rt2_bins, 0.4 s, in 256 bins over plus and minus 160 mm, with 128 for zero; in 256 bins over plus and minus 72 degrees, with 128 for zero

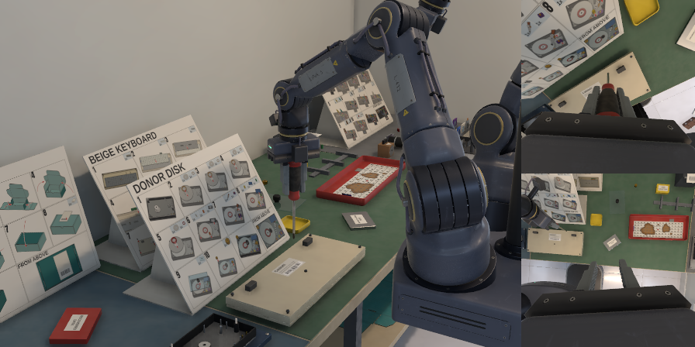R 326 -327 463, 39 5 -92, 15 -99 1, 38. L 484 -49 189, 0 0 -100, -61 -80 0, 29. Base. Camera -235 1229 754, 50 -80 -34, -85 -53 -2

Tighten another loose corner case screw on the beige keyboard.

0 128 128 128 128 128 128 166 128 200 128 128 128 209 255 128 128 128
